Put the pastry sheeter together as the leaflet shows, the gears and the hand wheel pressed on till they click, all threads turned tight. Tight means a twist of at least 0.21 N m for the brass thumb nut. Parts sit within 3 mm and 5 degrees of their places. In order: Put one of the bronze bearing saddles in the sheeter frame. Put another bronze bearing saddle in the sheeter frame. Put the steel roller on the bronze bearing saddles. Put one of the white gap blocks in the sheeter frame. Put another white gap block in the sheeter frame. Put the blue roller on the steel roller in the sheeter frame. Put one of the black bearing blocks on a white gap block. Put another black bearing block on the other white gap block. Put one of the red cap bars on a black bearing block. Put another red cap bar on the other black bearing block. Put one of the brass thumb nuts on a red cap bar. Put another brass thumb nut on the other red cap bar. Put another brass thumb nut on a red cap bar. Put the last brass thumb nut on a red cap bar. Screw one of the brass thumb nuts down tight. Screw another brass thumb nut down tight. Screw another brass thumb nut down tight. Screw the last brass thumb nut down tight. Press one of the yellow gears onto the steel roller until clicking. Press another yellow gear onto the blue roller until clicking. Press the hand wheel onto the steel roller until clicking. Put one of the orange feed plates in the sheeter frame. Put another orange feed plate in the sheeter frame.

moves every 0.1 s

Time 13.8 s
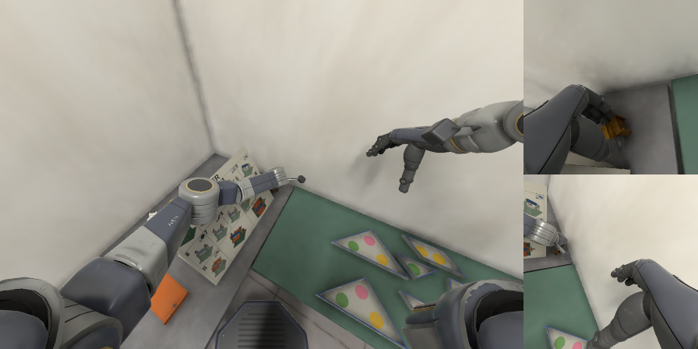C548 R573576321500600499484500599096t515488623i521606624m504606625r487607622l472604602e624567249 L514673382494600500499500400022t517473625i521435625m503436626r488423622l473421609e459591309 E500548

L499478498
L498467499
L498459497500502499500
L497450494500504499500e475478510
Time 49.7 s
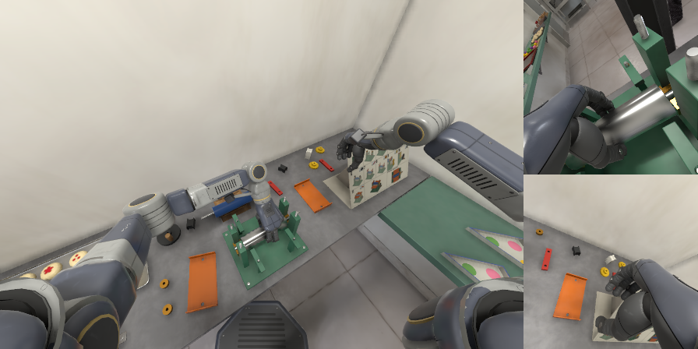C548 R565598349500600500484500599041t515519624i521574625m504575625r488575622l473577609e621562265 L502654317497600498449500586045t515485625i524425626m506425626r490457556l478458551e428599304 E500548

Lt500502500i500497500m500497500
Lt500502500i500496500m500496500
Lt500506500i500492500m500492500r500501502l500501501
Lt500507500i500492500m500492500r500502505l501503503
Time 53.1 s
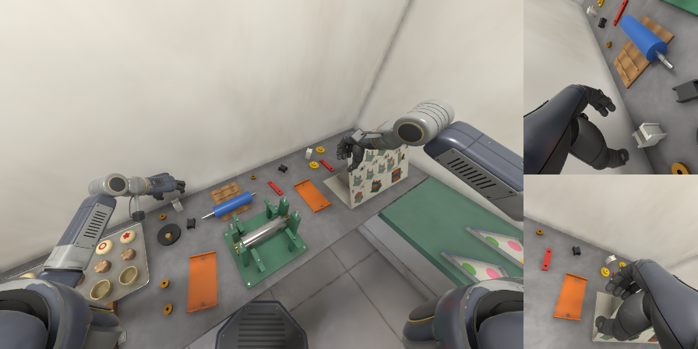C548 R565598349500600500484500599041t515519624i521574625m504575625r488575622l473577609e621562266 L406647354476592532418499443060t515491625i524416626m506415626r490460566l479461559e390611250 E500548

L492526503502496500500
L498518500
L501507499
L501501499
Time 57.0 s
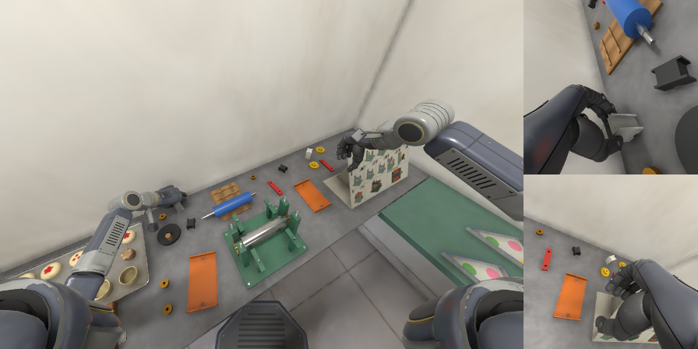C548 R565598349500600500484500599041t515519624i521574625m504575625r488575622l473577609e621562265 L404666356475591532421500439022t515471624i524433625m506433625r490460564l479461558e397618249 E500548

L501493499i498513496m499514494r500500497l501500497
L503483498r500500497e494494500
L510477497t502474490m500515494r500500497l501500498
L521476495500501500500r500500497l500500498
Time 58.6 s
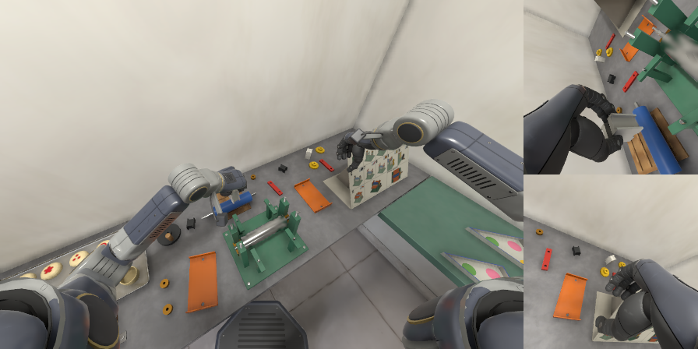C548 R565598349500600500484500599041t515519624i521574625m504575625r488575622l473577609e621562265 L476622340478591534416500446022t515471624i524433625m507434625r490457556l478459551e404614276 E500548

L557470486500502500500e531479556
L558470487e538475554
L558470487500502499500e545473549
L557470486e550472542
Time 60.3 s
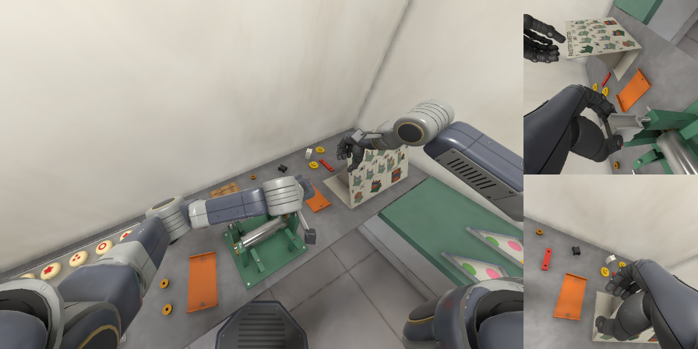C548 R565598349500600500484500599041t515519624i521574625m504575625r488575622l473577609e621562265 L524621329480591536413500450022t515471624i524433625m507434625r490457556l478459551e439603304 E500548

L497499498
hold
hold
hold
L498502499500502501500
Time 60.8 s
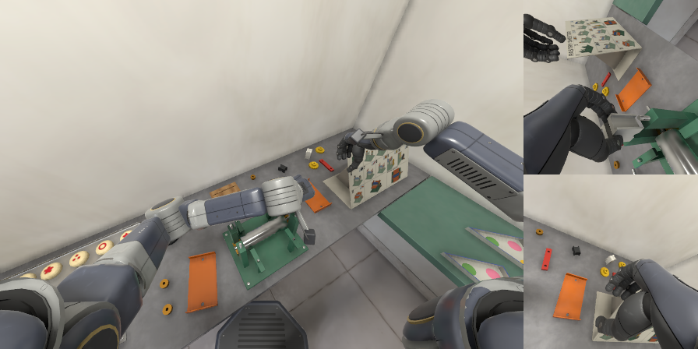C548 R565598349500600500484500599041t515519624i521574625m504575625r488575622l473577609e621562265 L523621329480591536413500450022t515471624i524433625m507434625r490457556l478459551e439604304 E500548

L497505499501504501500
L498505499
L499505498
L499505499
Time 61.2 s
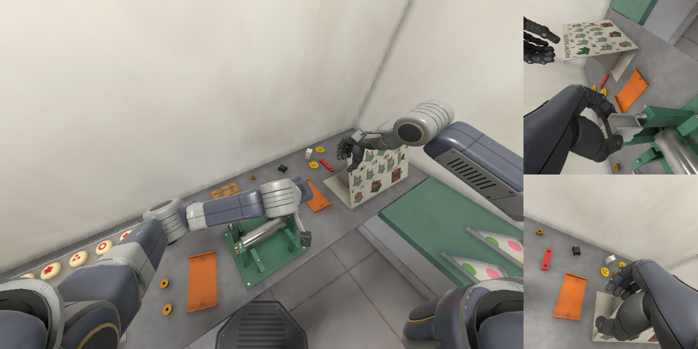C548 R565598349500600500484500599041t515519624i521574625m504575625r488575622l473577609e621562265 L523623329480591537412500453022t515471624i524433625m507434625r490457556l478459551e437605303 E500548

L499504499
L499502499
hold
hold
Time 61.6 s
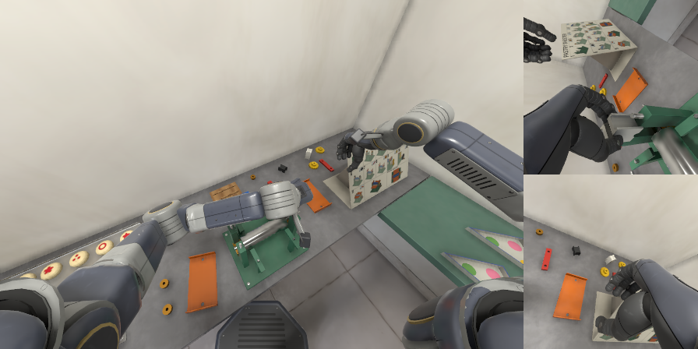C548 R565598349500600500484500599041t515519624i521574625m504575625r488575622l473577609e621562265 L523625329480591537412500453022t515471624i524433625m507434625r490457556l478459551e437605302 E500548

hold
L500506499
L500513499
L499520499e495507494
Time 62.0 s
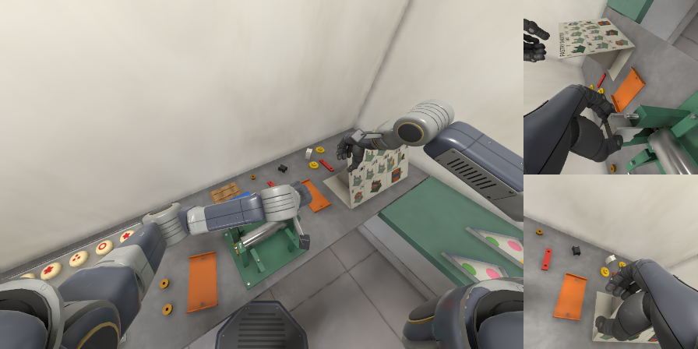C548 R565598349500600500484500599041t515519624i521574625m504575625r488575622l473577609e621562265 L523629329480591537412500453022t515471624i524433625m507434625r490457556l478459551e437607301 E500548

L499525499e494508492
L499527499
L499526499
L499521499
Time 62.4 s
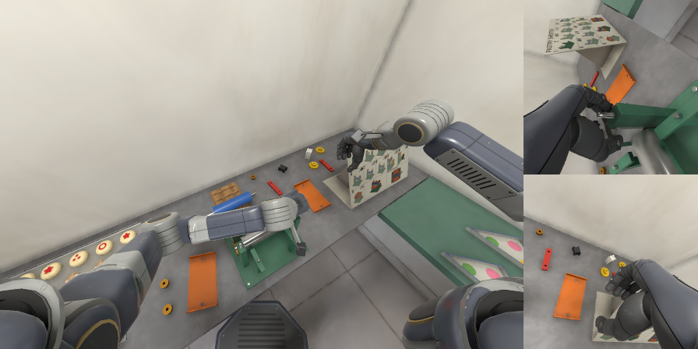C548 R565598349500600500484500599041t515519624i521574625m504575625r488575622l473577609e621562265 L523640329480591537412500453022t515471624i524433625m507434625r490457556l478459551e434611297 E500548

L499514499
L499507499
hold
hold
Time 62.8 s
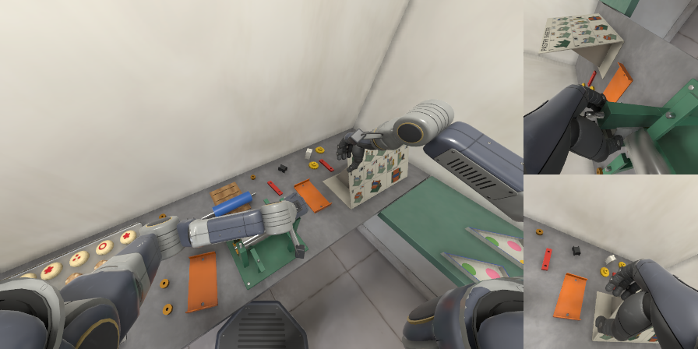C548 R565598349500600500484500599041t515519624i521574625m504575625r488575622l473577609e621562266 L523643329480591537412500453022t515471624i523433625m507434625r490457556l478459551e434613295 E500548

hold
hold
hold
R489499493 Lt501487496i500507498m499507497
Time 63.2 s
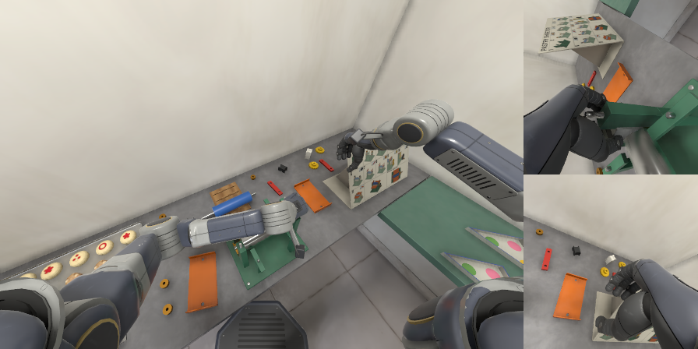C548 R565598349500600500484500599041t515519624i521574625m504575625r488575622l473577609e621562265 L523643329480591537412500453022t515471624i523433625m507434625r490457556l478459551e434613295 E500548

R479498487 Lt500501500i500501500m500501500
R471498482 Lt500501500i500498500m500498500
R467498480e496492511 Lt500502500i499497500m500497500
R470499482e495492512 Lt500502500i500496500m500496500
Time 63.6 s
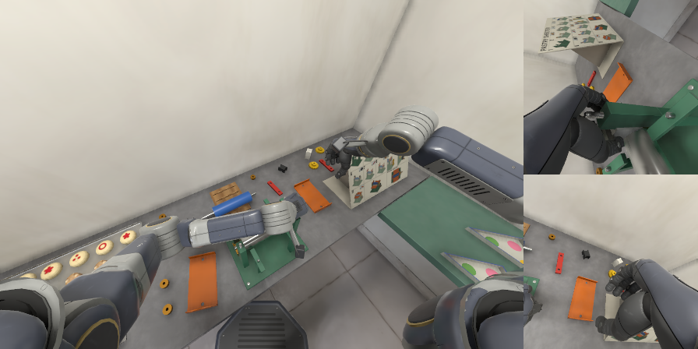C548 R552597342500600500484500599041t515519624i521574625m504575625r488575622l473577609e620560269 L523643329480591537412500453027t515474624i523431625m507431625r490457556l478459551e434613295 E500548

R477499486e495494511 L499497499t500509500i500492500m500492500r500501502l500501501
R487499491 L499488499t500509500r500503503l501503503
L499478499i500496500r500501505l501501505
L500467499r500501504l501501504e505484514
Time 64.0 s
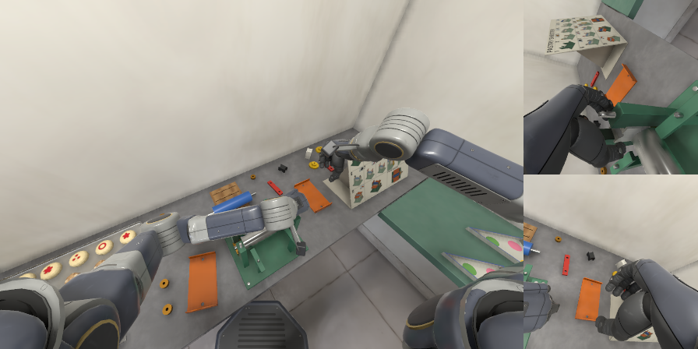C548 R548597339500600500484500599041t515519624i521574625m504575625r488575622l473577609e619558271 L523636329480591537412500453043t515482624i524424625m507424625r490459560l479461555e434611297 E500548

L500458501501502500500m499499500r500499505
L500452509502508500500r500501505l500500502
L499454519504516501500
L499473529506524501500r500501503l500500502
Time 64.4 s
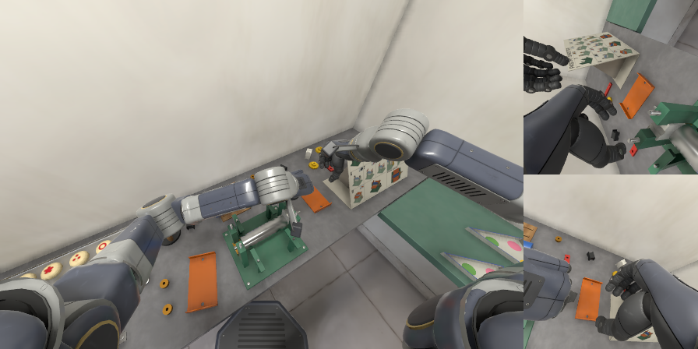C548 R548597339500600500484500599041t515519624i521574625m504575625r488575622l473577609e618558271 L524618335487589544405501469044t515483624i524424625m506423625r490460565l478461557e435602304 E500548

L500497537507530500500
L500513540508532500500l501500502
L499521541508532500500
L499528537508529499500e490496500
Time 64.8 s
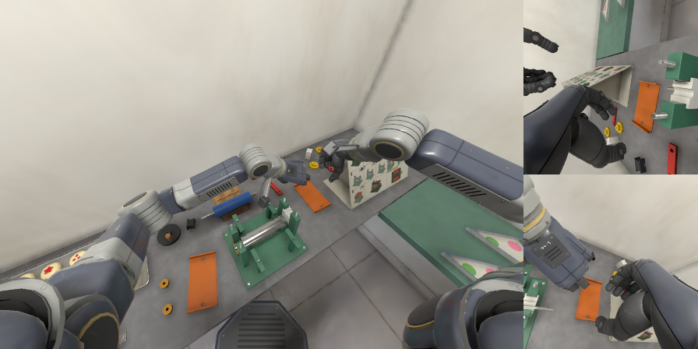C548 R548597339500600500484500599041t515519624i521574625m504575625r488575622l473577609e619558271 L525623353509583555401501516044t515483624i524424625m506423625r490460566l479461559e426598304 E500548

L500533533507525499500e498496502
L499536525506518499500e505504499
L499539515504511499500e508512495
L499536505502506500500
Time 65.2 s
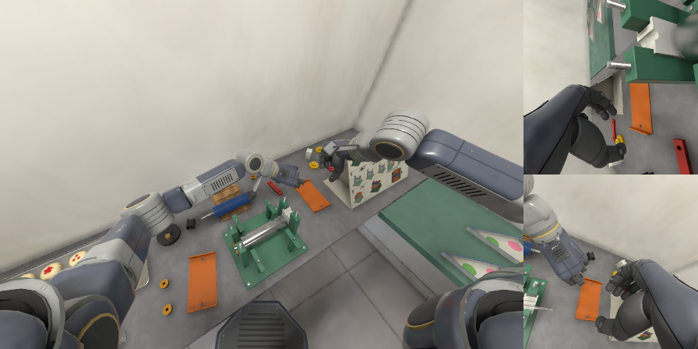C548 R548597339500600500484500599041t515519624i521574625m504575625r488575622l473577609e619558271 L526639363523579556408500538044t515483624i524424625m506423625r490460566l479461559e427599304 E500548

L499528500
L499516499
L499506498
hold
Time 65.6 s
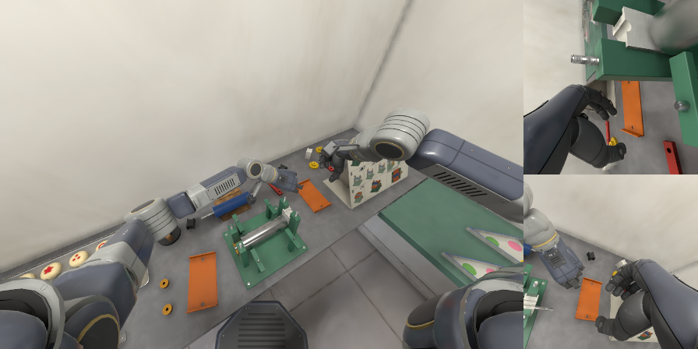C548 R548597339500600500484500599041t515519624i521574625m504575625r488575622l473577609e619558271 L526645363524579557408500539044t515483624i524424625m506423625r490460566l479461559e428603302 E500548

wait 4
L500499499
hold
L500499499
hold
hold
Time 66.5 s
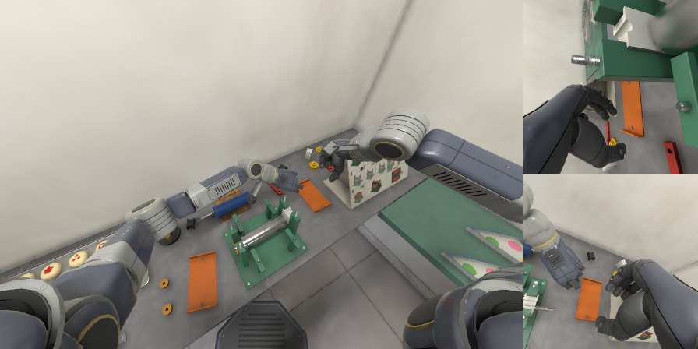C548 R548597339500600500484500599041t515519624i521574625m504575625r488575622l473577609e619558271 L526645363524579557408499539044t515483624i524424625m506423625r490460566l479461559e429603302 E500548

B501499500
B506496500
B514490500
B523483500
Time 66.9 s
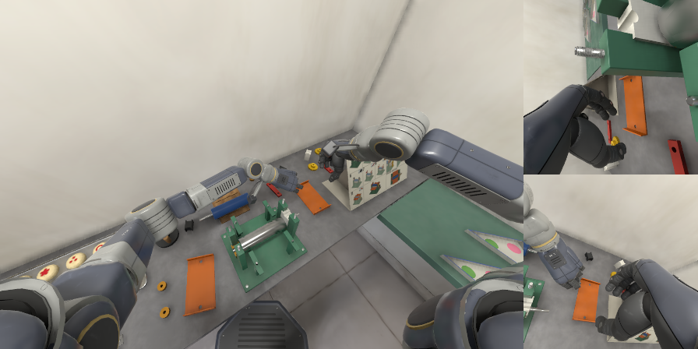C548 R549597340501600500484500599041t515519624i521574625m504575625r488575622l473577609e619558272 L527645364524579557408500539044t515483624i524424625m506423625r490460566l479461559e429603303 E500548

B531476500
B539471500
B545467500
B548464500
